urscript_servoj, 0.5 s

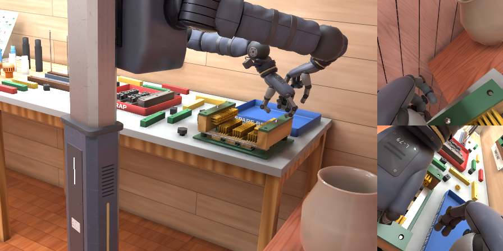R joints 74 41 -83 69 117 -74 -82, 567 -203 153, 0 0 -100, -20 98 0, 43, tips 15 19 124, 24 77 125, 6 77 125, -10 41 65, -21 39 59. L joints 65 -5 -86 77 62 -55 3, 439 -227 116, 0 3 -100, -20 98 3, 31, tips 17 -15 108, 16 -79 108, 7 -43 71, -10 -41 62, -22 -40 55. Torso joints 740. Base. Camera -775 -1063 561, 66 68 -32, 73 -68 6
servoj([1.2913, 0.7169, -1.4474, 1.2017, 2.0385, -1.2982, -1.4229]) # right
rq_move(142) # right
set_thumb([0.015, 0.019, 0.124]) # right
set_index([0.024, 0.077, 0.125]) # right
set_middle([0.006, 0.077, 0.125]) # right
set_ring([-0.010, 0.041, 0.065]) # right
set_little([-0.021, 0.039, 0.059]) # right
servoj([1.1313, -0.0904, -1.5044, 1.3353, 1.0857, -0.9542, 0.0576]) # left
rq_move(172) # left
set_thumb([0.017, -0.015, 0.108]) # left
set_index([0.016, -0.079, 0.108]) # left
set_middle([0.007, -0.043, 0.071]) # left
set_ring([-0.010, -0.041, 0.062]) # left
set_little([-0.022, -0.040, 0.055]) # left
set_torso([0.740])
set_base([0.000, 0.000, 0.0000])

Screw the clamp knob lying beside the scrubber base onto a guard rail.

servoj([1.2918, 0.7196, -1.4471, 1.2085, 2.0379, -1.2968, -1.4188]) # right
rq_move(126) # right
set_thumb([0.015, 0.015, 0.124]) # right
set_index([0.024, 0.078, 0.125]) # right
set_middle([0.007, 0.078, 0.125]) # right
set_ring([-0.010, 0.040, 0.066]) # right
set_little([-0.021, 0.039, 0.060]) # right
servoj([1.2004, 0.2202, -1.4895, 1.7285, 1.1325, -1.0049, 0.1410]) # left
set_thumb([0.016, -0.014, 0.108]) # left
set_index([0.015, -0.079, 0.108]) # left
set_middle([0.007, -0.044, 0.074]) # left
set_ring([-0.010, -0.040, 0.065]) # left
set_little([-0.021, -0.039, 0.060]) # left
set_base([0.000, 0.000, 0.0001])
